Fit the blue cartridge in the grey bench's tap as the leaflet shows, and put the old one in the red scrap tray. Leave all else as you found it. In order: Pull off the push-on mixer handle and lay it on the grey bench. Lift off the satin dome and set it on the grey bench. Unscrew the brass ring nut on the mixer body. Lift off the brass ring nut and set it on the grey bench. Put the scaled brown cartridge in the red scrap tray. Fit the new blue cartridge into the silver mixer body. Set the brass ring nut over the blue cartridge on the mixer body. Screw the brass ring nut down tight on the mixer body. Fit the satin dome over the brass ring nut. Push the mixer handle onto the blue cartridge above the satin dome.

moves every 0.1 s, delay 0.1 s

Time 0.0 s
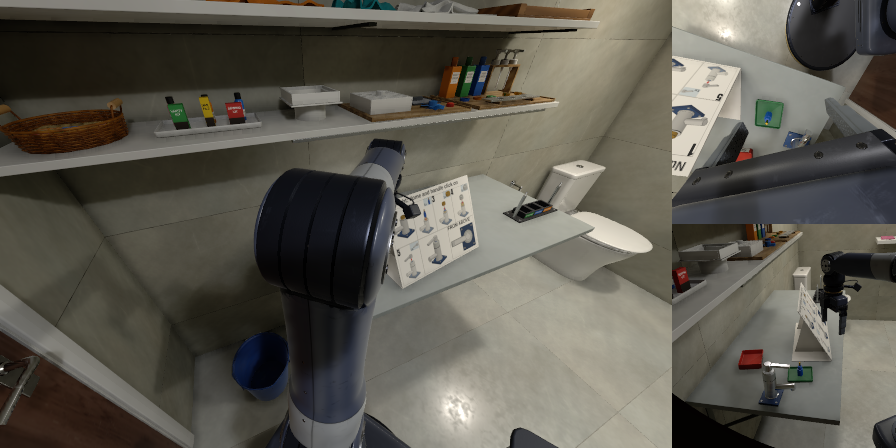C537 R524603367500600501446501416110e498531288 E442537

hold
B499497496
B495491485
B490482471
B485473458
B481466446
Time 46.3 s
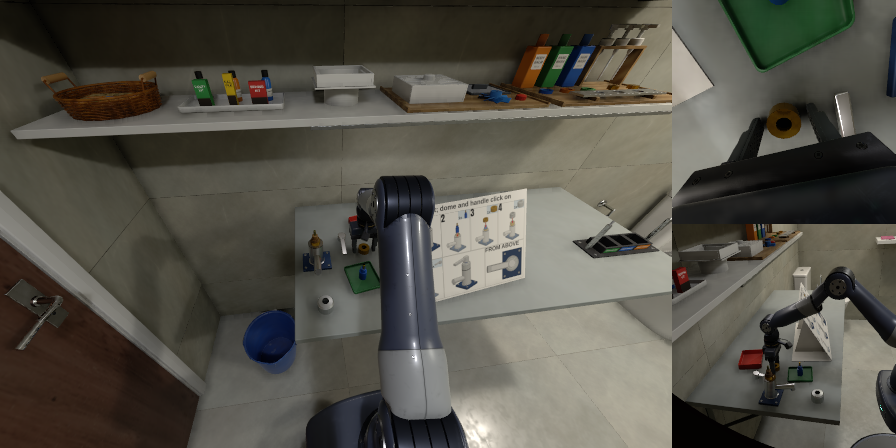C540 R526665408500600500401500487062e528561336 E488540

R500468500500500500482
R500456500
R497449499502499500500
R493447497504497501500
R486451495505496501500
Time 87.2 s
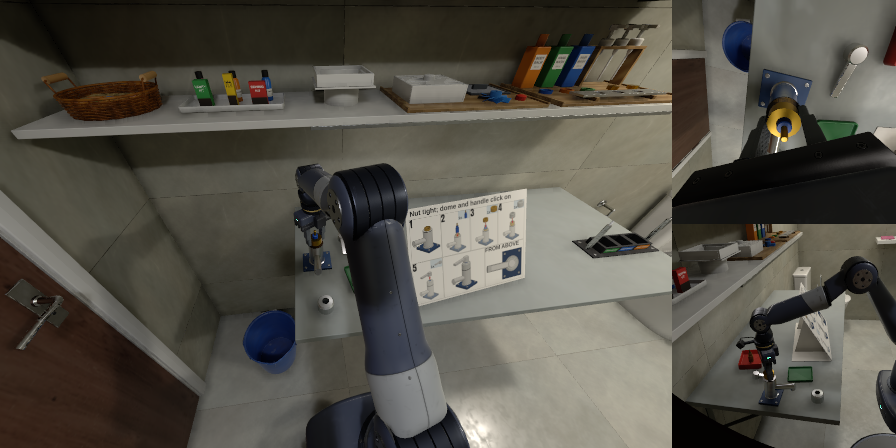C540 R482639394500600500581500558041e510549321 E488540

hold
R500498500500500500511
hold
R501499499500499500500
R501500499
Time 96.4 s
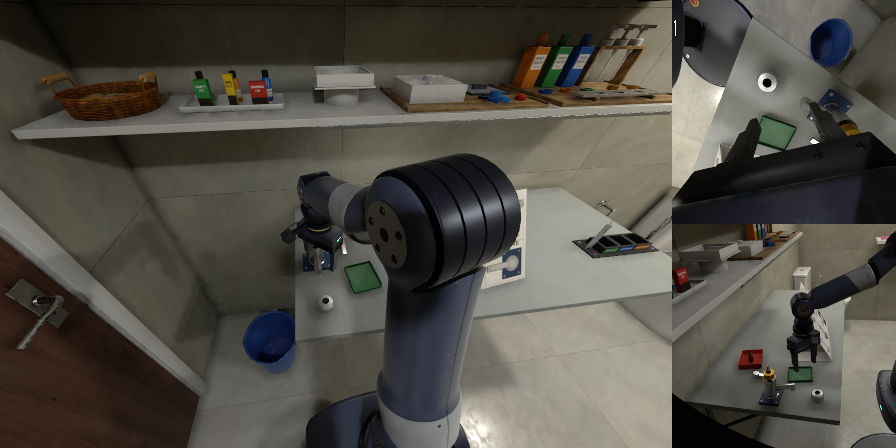C540 R490630357500600500409500541070e520532289 E488540

R505539478500457500500
R503542486500465500500
R503538492500476500500
R502529496500489500500
R501517498
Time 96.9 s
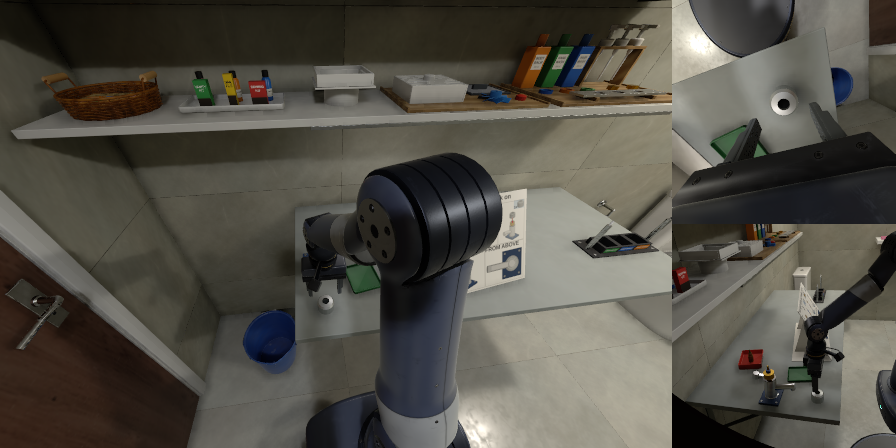C540 R492649350500600500401500488070e518533292 E488540

hold
R501501500
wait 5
R500500500
hold
hold
hold
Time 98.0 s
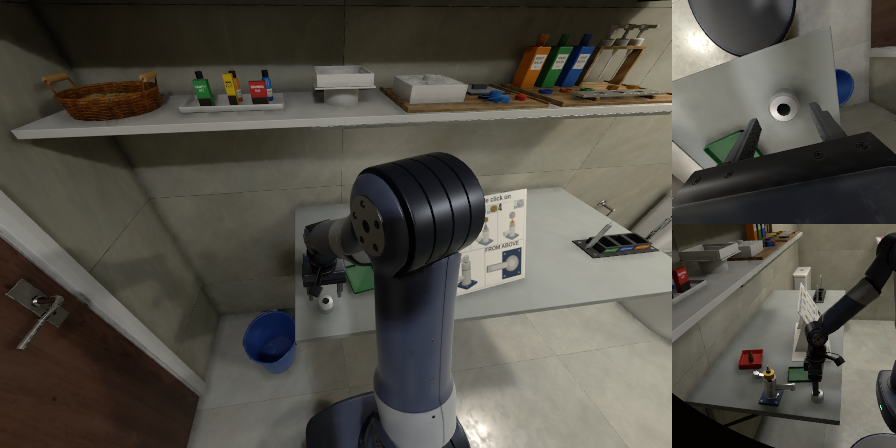C540 R491652350500600500401500488070e517534295 E488540

R501509500
R501519499
R501524499
R501522500
R501518500
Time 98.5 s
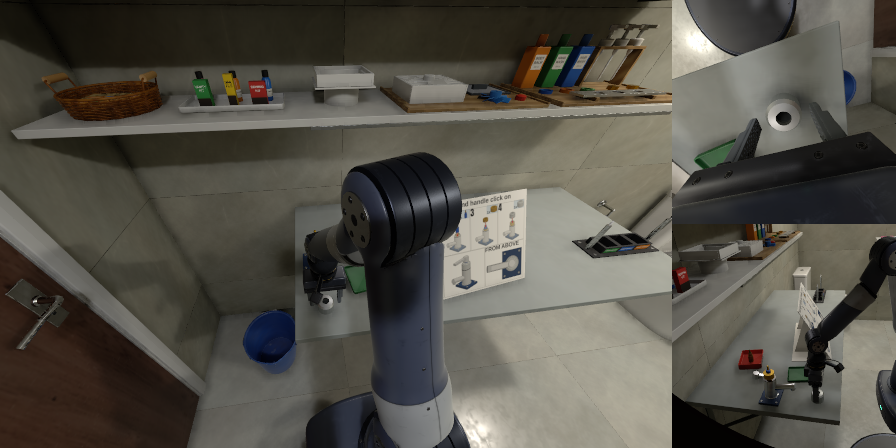C540 R491661350500600500401500488070e514537302 E488540

R501512499
R500506499
hold
hold
R501499500500500500460
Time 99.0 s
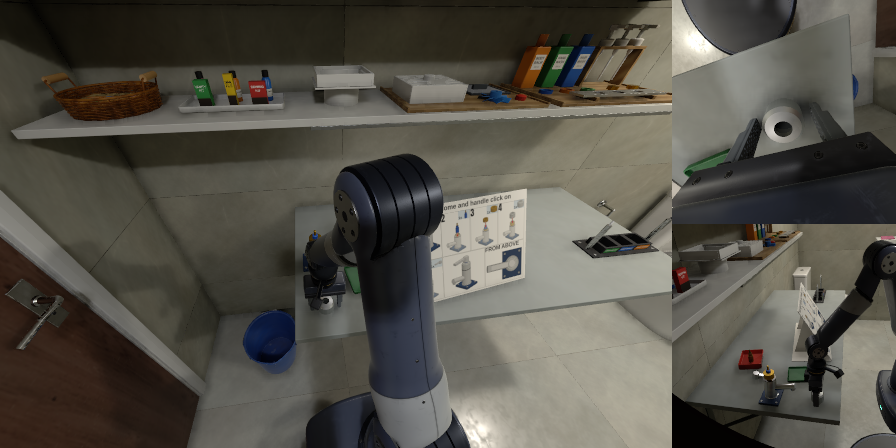C540 R491665350500600500401500488070e513539304 E488540

R501500500500500500460
R501500499500500501460
R501499499500500501460
R501499500500500500490
R500500500500500500490
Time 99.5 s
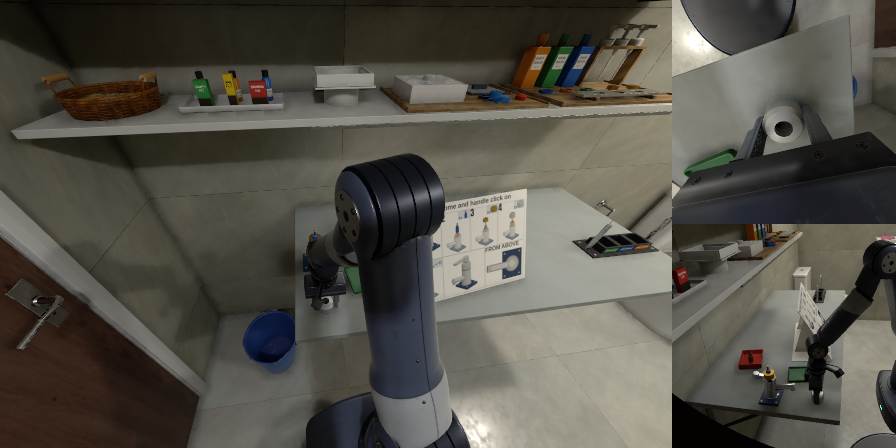C540 R491665350500600500401500487049e513539304 E488540

R500500499500500500490
hold
R501499500
hold
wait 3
R501488500
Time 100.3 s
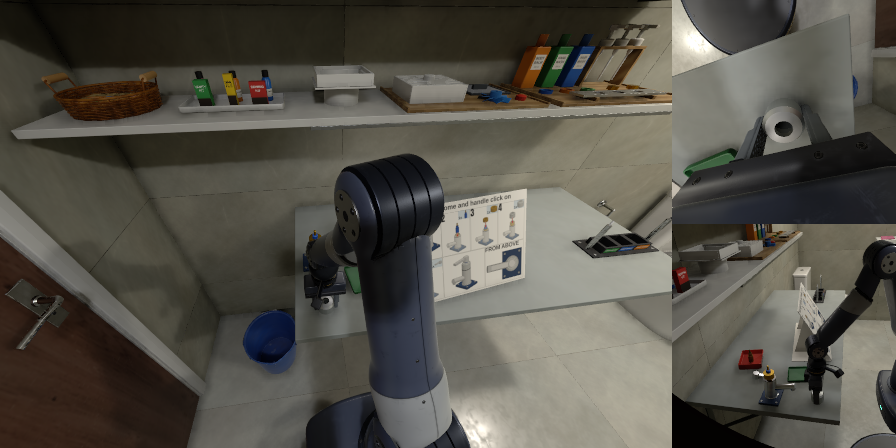C540 R491665350500600500401500487049e513539304 E488540

R500475500
R500463500
R500454502
R500450506
R499450511
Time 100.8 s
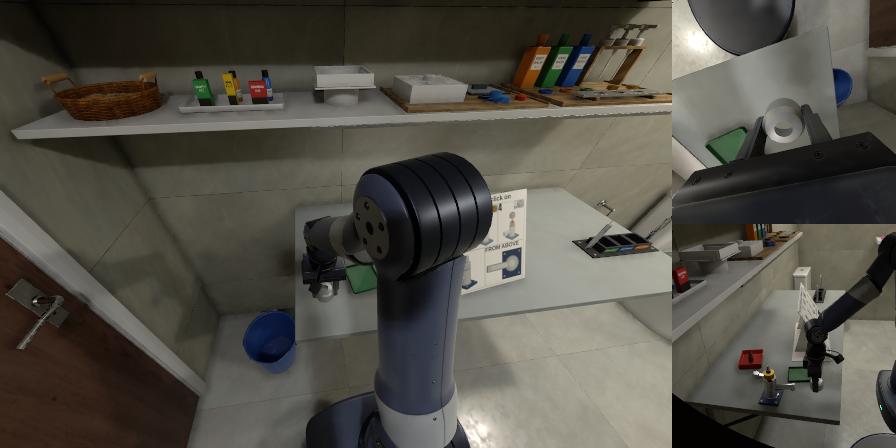C540 R491644351500600501401500487049e519533291 E488540

R496454518
R494459526
R493468535
R492479543
R491490548
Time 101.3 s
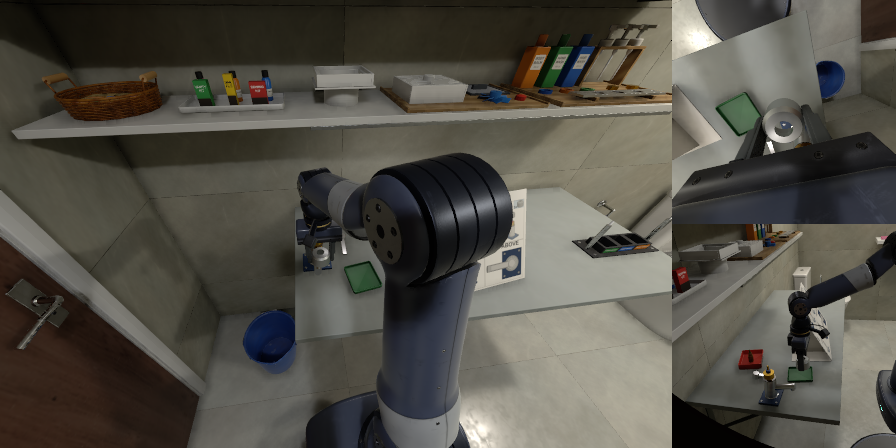C540 R488624367500600500401500487049e518534295 E488540

R490497549
R490500547
R491500544
R494500535
R496500523
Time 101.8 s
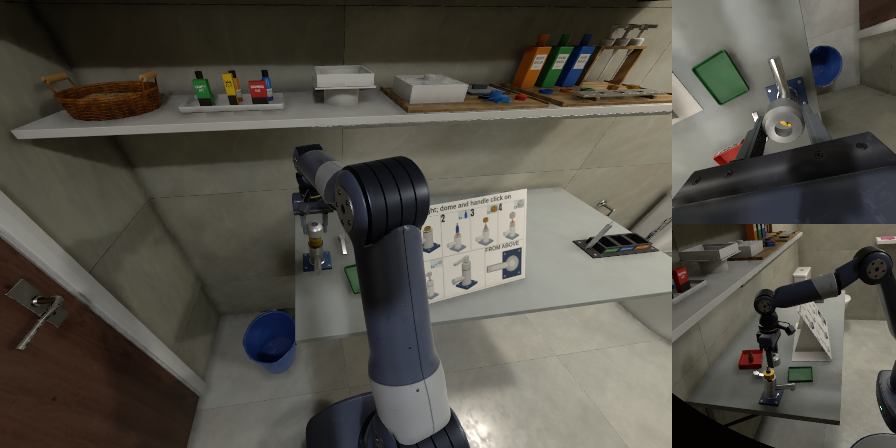C540 R483623391500600499401500488049e512545315 E488540

R498499511
hold
R501499499
hold
hold
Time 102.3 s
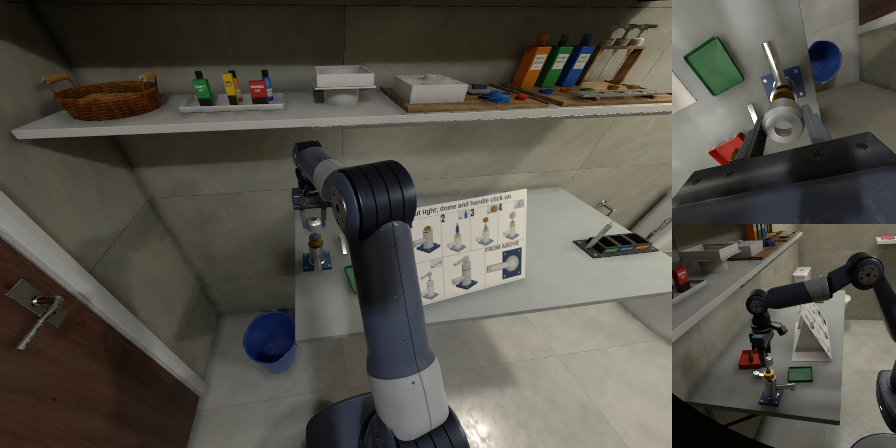C540 R482623394500600500401500488049e511546317 E488540

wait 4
R501507498
R501515498
R500518499
R501518499
R501514500
R501510499
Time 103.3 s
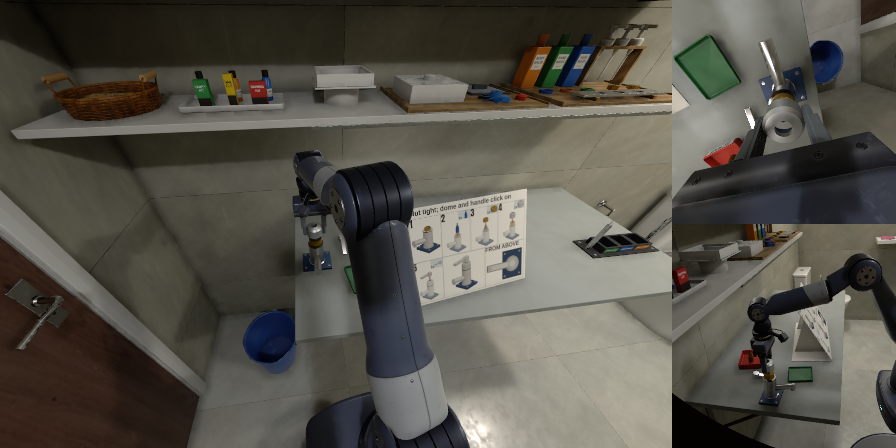C540 R482632394500600500401500487049e511548319 E488540

R501507499
R501506499
hold
hold
R500499499
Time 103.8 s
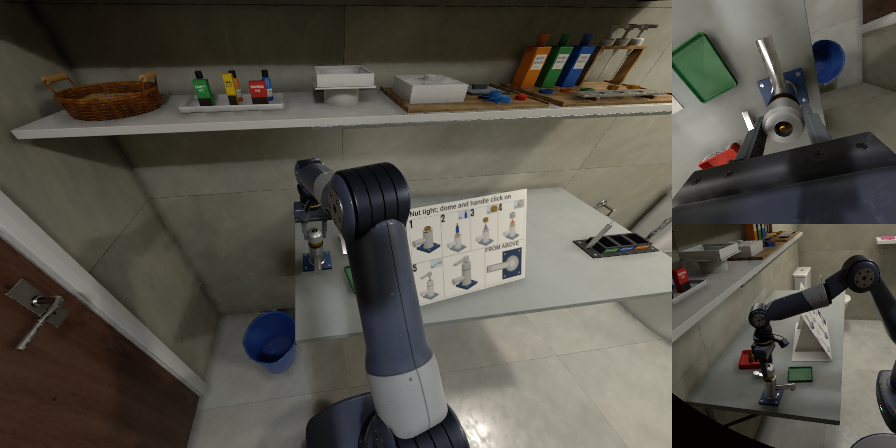C540 R482635394500600500401500488049e510548320 E488540

hold
R501501499
R501507499
R501513499
R501513500
R501510500
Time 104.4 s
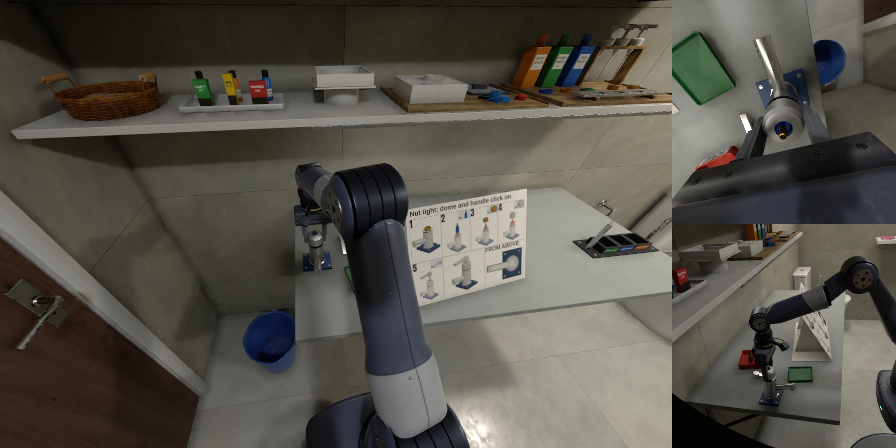C540 R482640394500600500401500488049e510550321 E488540

R500509499
R500511499
R500512499
R500510500
R500506500
R500502500
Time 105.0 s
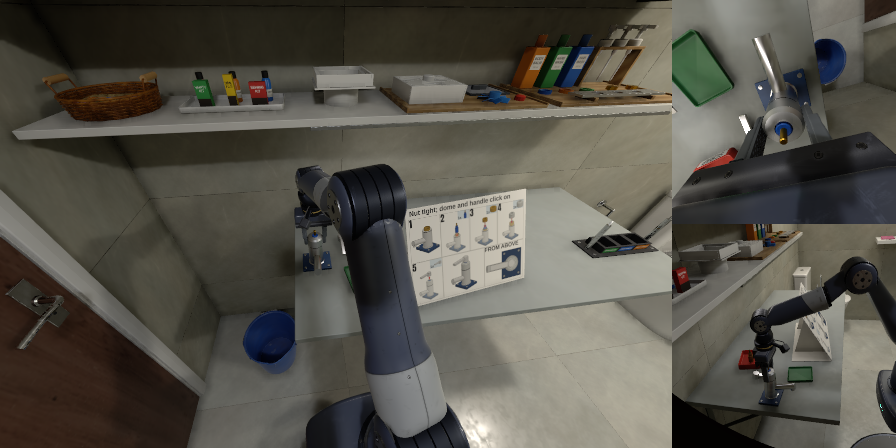C540 R482640395500600501401500488049e509550322 E488540

R500499500
R500496500
hold
hold
R500496500500500500521
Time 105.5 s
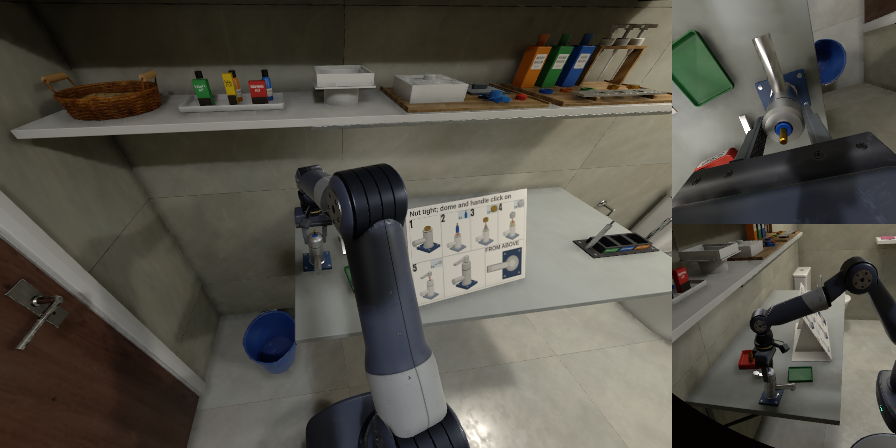C540 R482640394500600500401500488049e510549321 E488540

hold
hold
hold
hold
hold
R501497499500500500484
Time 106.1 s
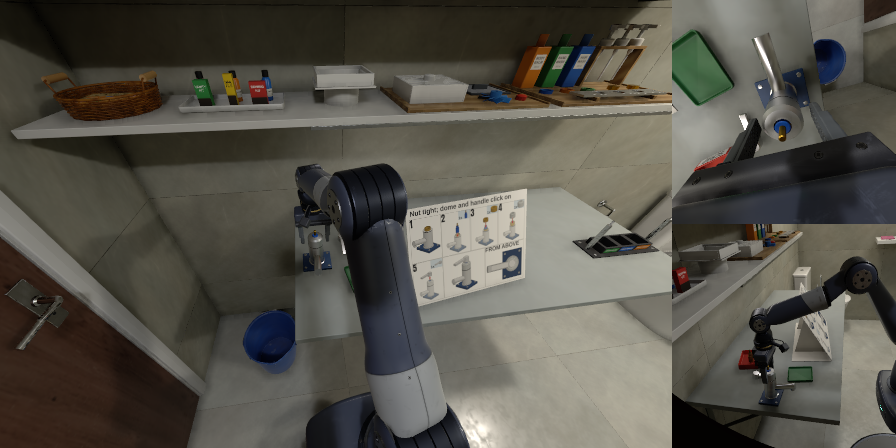C540 R482639394500600500401500488070e510550321 E488540

R501487499
R501476499
R501469500502500500500
R502469501503500501500
R506476507503500501500
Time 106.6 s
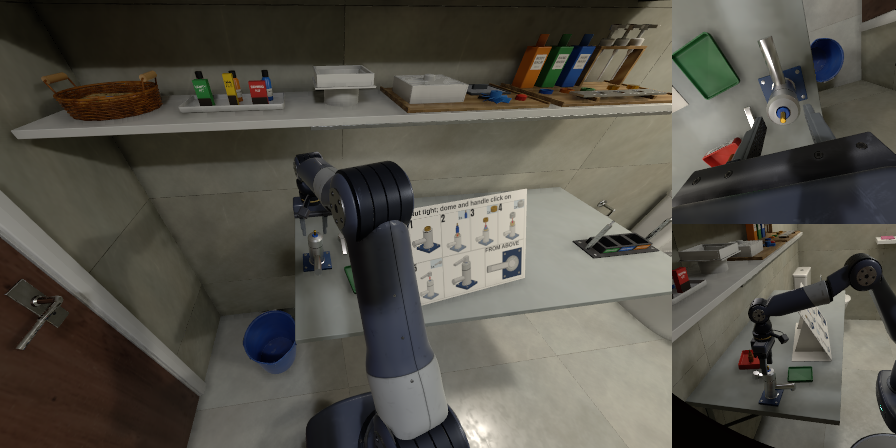C540 R482627395500600503401500487054e511546317 E488540

R513485516503500500500
R523493527503500500500
R530499536505500501500
R533507539506500501500
R531516538507500501500
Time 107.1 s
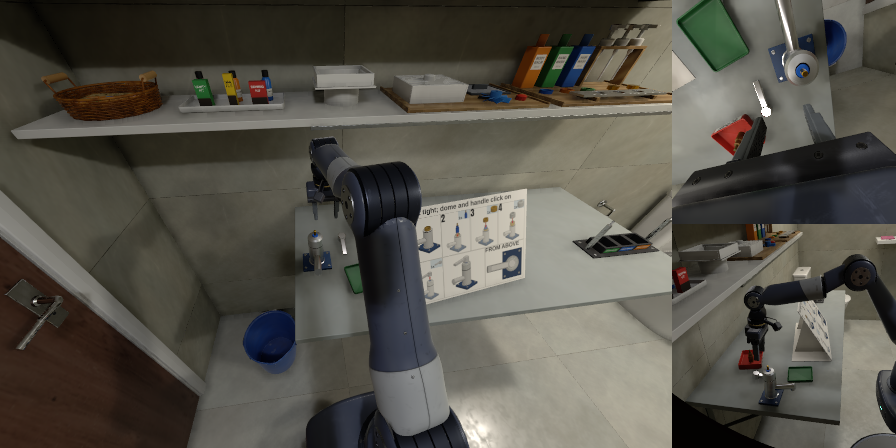C540 R495625410499599510401500487054e516550324 E488540

R527528533507500501500
R521537525506500501500
R514543516505500500500
R508544509504500500500
R503536503503500500500
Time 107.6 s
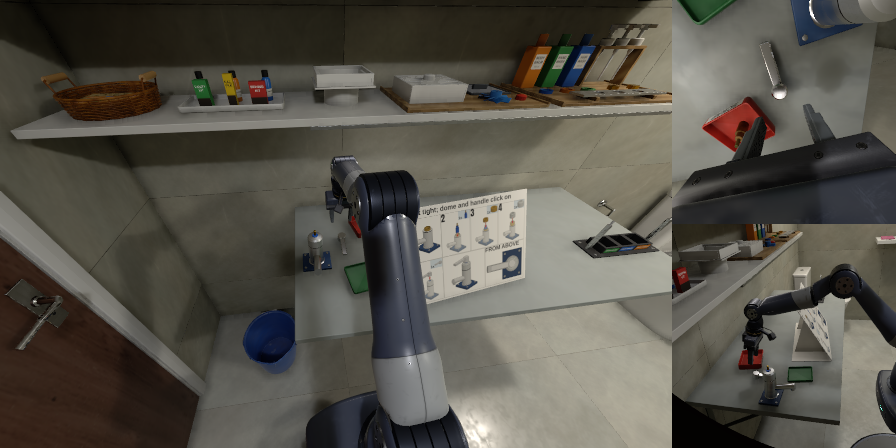C540 R505645423498598519401500487054e519559333 E488540

R502524500
R501512499
hold
hold
hold
R500509499
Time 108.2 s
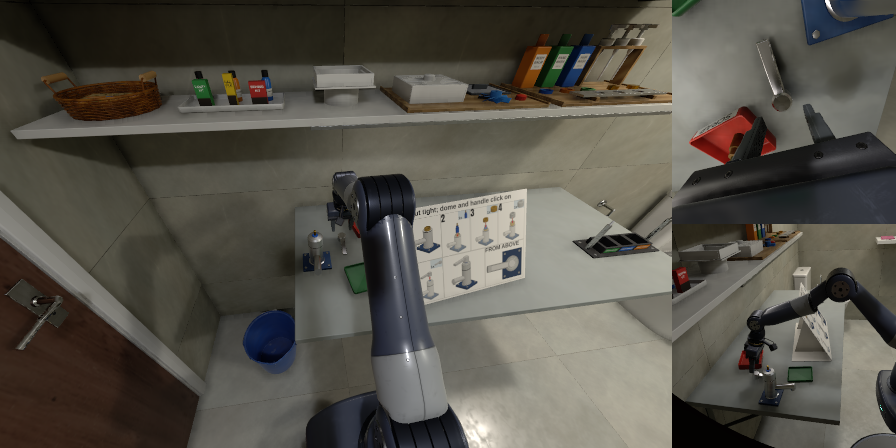C540 R505652423498598521401500488054e519560335 E488540

R500518499
R501522499
R501520498
R501516499
R500512499
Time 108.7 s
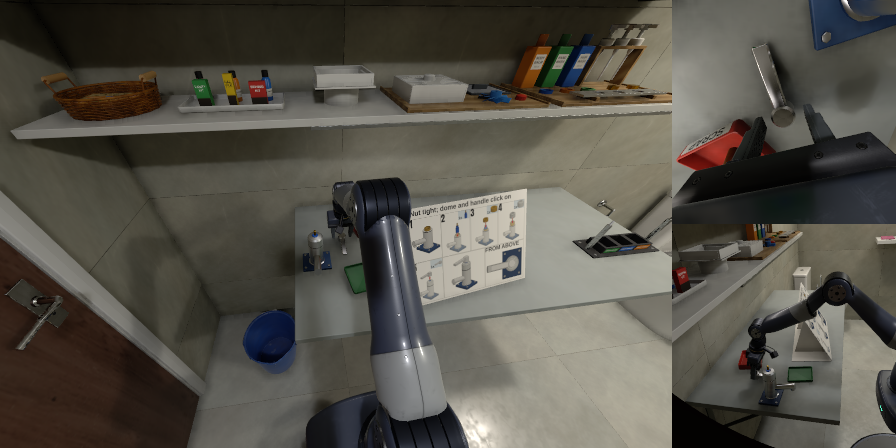C540 R505662423498598521401500488054e519564338 E488540

R500506499
hold
hold
R501499500500500501460
R501499500500500501460
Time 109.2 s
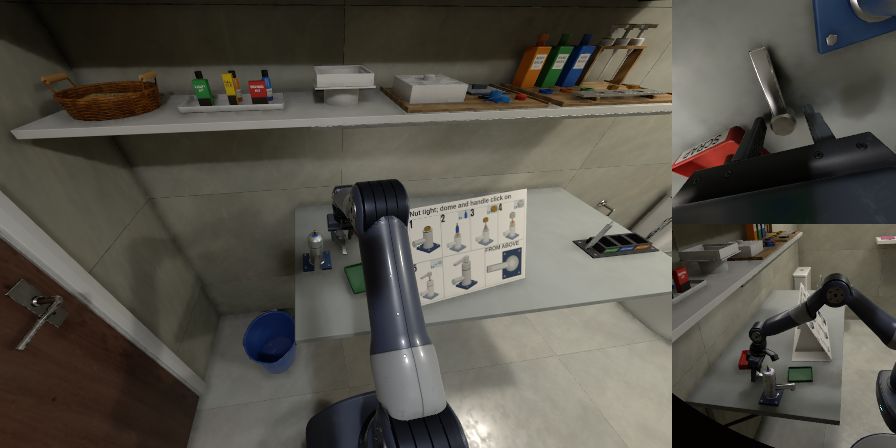C540 R505664423497598521401500487054e519565338 E488540

R501499499500500500460
R500499499500500500460
R500499499500500500464
hold
hold
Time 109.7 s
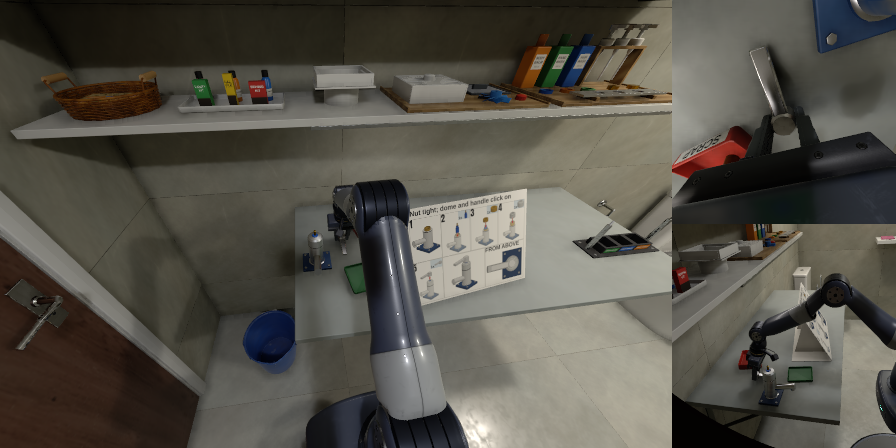C540 R505664423497598521401500488031e519565338 E488540

hold
R501487499
R500474499
R500461499499500500500
R499453497497500500500
R496449493495500499500
R492450488494500499500
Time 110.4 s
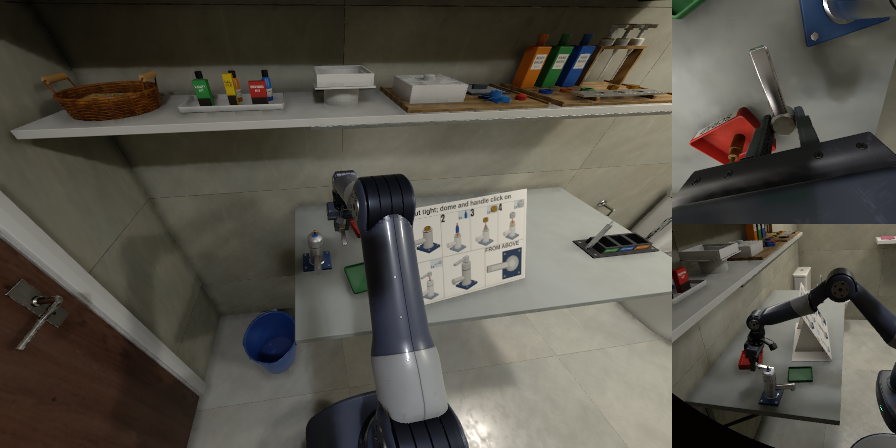C540 R505646422497598518401500488031e519558333 E488540

R487454482494500499500
R483458476493500499500
R477469468493500499500
R472480463493500499500
R470490460494499499500
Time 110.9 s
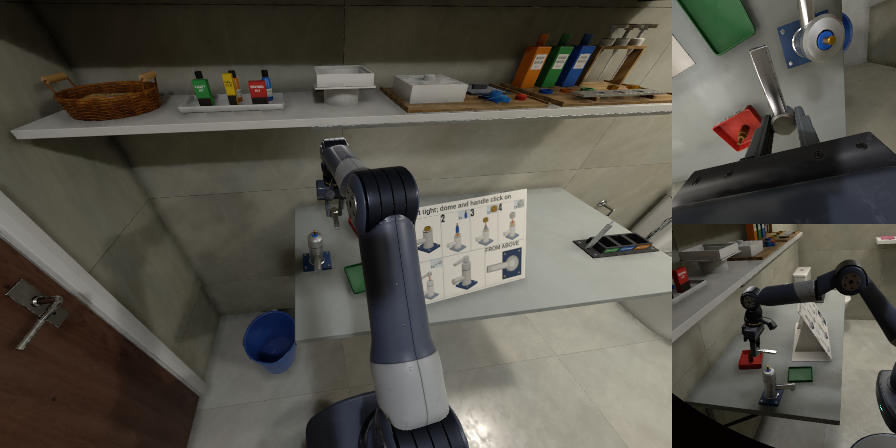C540 R495625409499600506401500488031e515551324 E488540

R472497463495499500500
R478499470496500500500
R486499479
R493500489
hold
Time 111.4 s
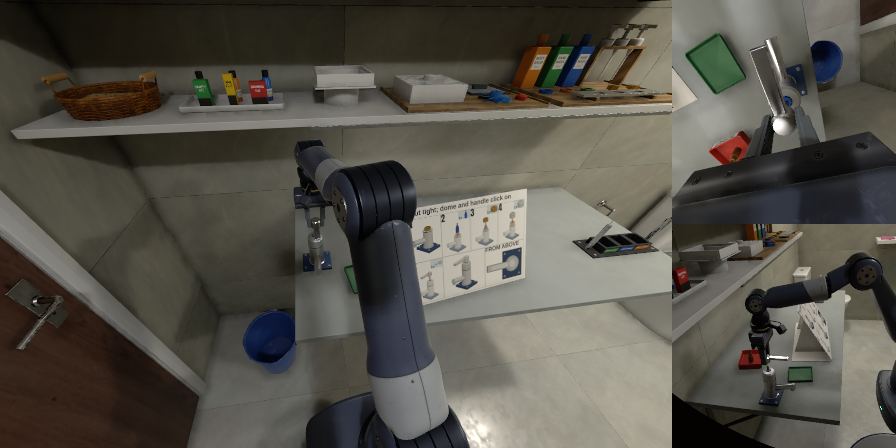C540 R483623394500600500401500487031e511546317 E488540

hold
hold
R501504499
R501509499
R501511499
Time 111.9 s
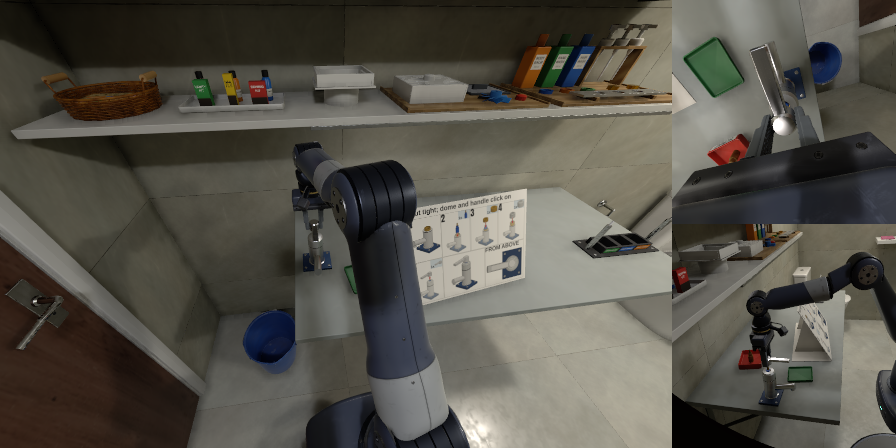C540 R482625394500600499401500487031e511546317 E488540

R501509500
hold
R501500499
hold
hold
R500503499
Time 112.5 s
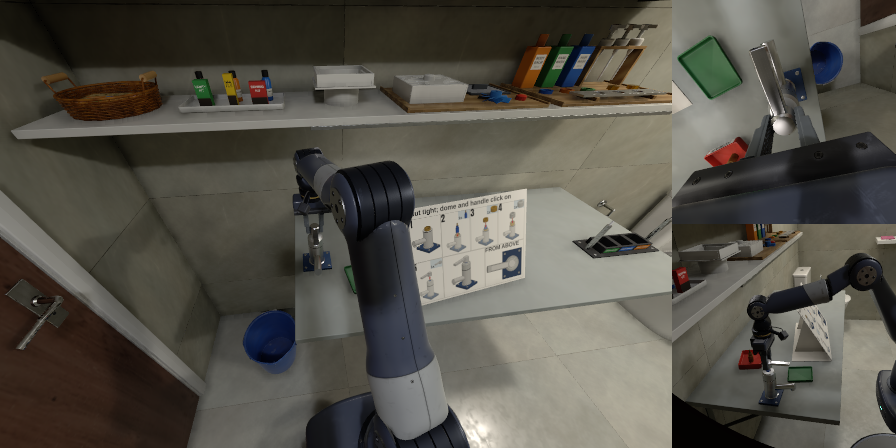C540 R482628394500600499401500487031e511547318 E488540

R500508499
R501509499
R501507499
R501509499
R501511499
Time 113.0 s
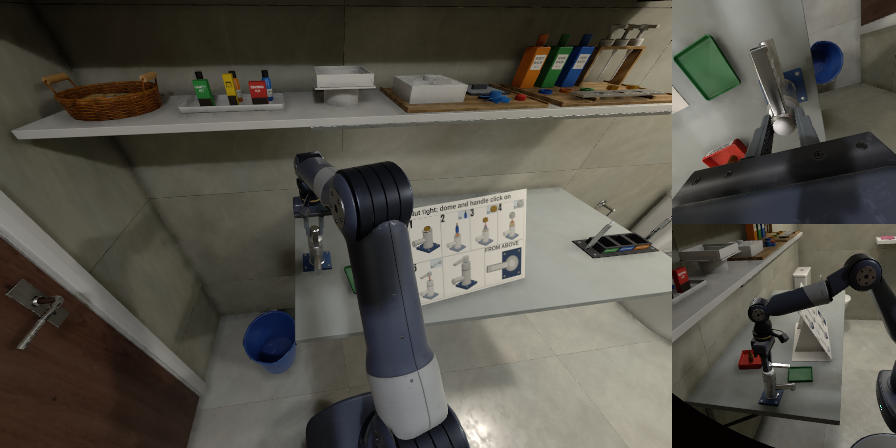C540 R482631394500600500401500487031e511548319 E488540

R501512499
R500510500
R500506500
R500502500
R500498500
R500495500499500500509
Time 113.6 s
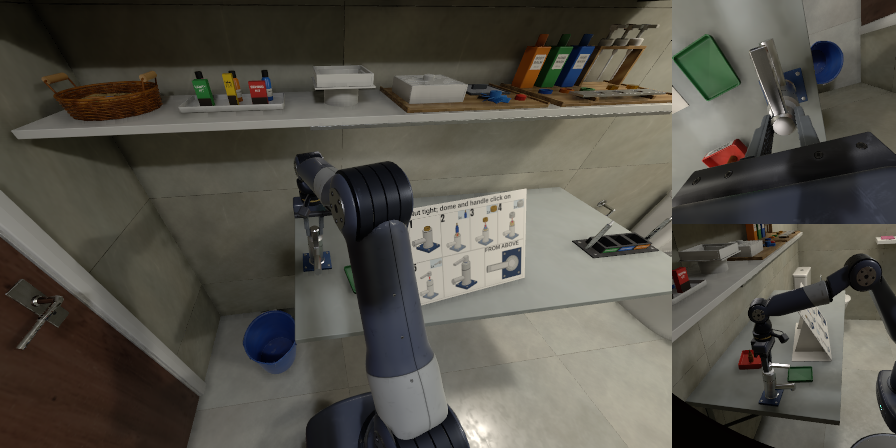C540 R482631394500600500401500487031e511548319 E488540

hold
hold
hold
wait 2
R500496499501500500528
hold
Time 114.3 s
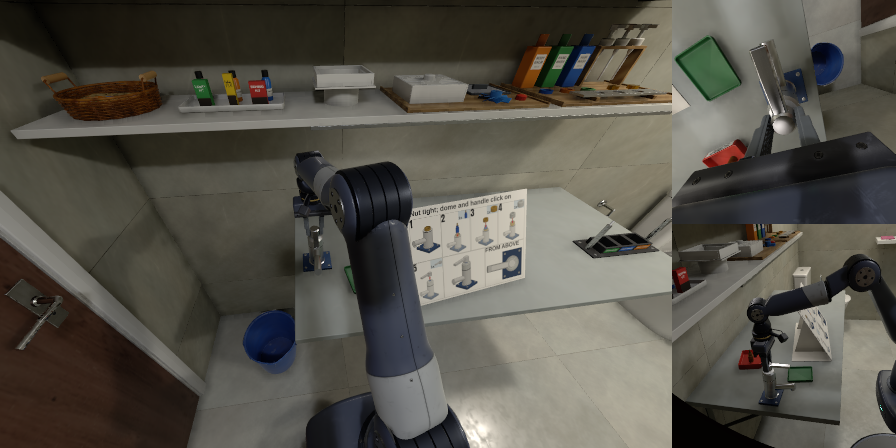C540 R482630394500600499401500487032e511548319 E488540

R501497499
hold
hold
hold
R501495499
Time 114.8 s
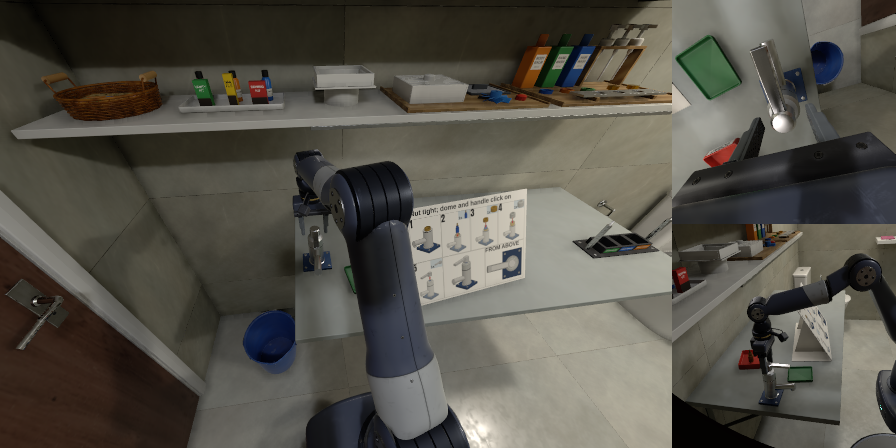C540 R482629394500600499401500487060e511547318 E488540

R501486499
R504480497500500501520
R510478493
R519480488
R527483482
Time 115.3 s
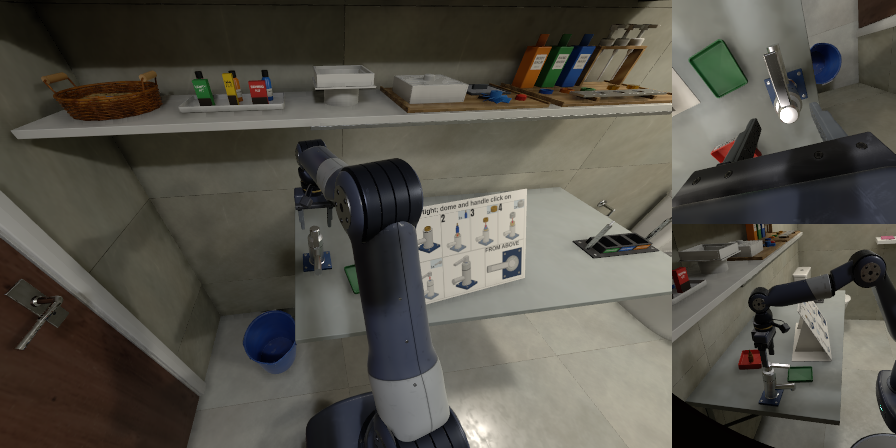C540 R486620391499600499401499487079e514544314 E488540

R533485478
R535486476
R536486476
R535487476
R534488477500500499500
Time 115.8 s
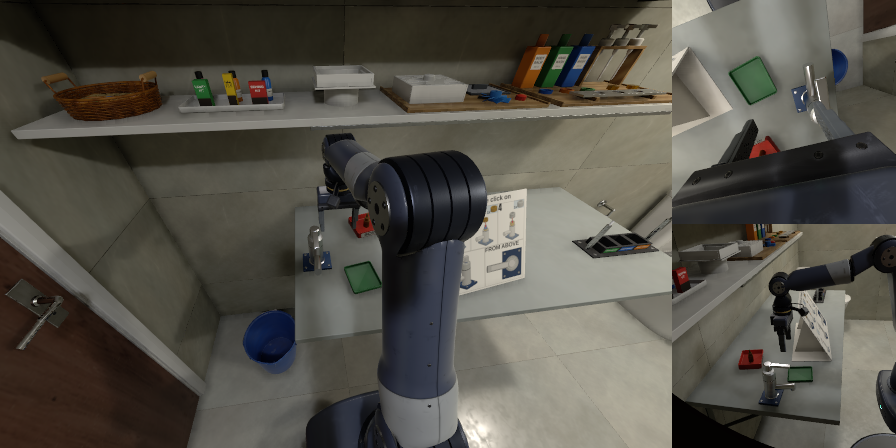C540 R505613379499600500401499487080e523535299 E488540

R533488478
R528490481500500500500
R521492486
R513495491
hold
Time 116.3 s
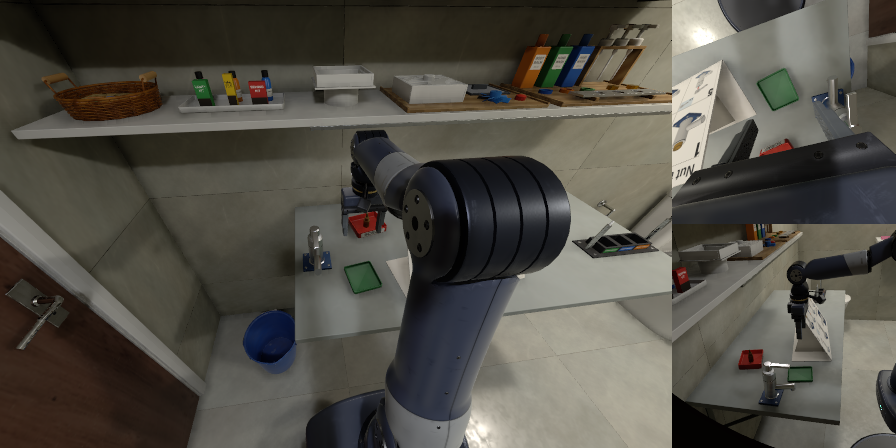C540 R518608370499600500401499487080e527531288 E488540

hold
hold
hold
hold
hold
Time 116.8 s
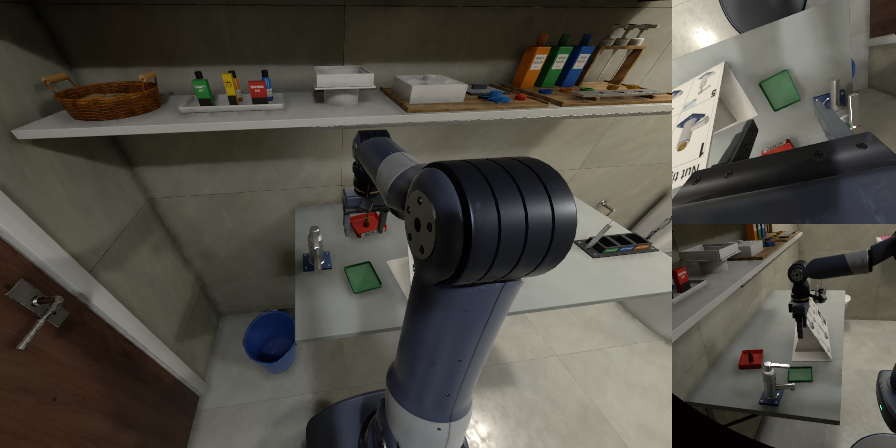C540 R518608370500600500401500487080e527531288 E488540

R501500500
hold
hold
hold
hold
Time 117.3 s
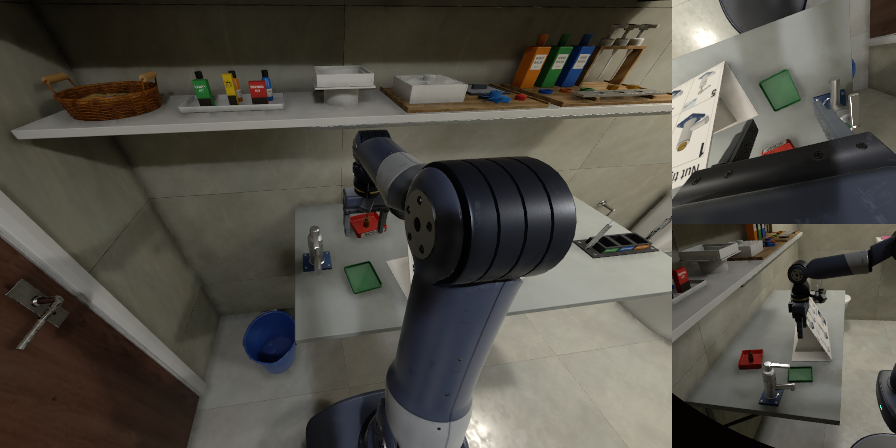C540 R518608370500600500401500487080e528531289 E488540

done
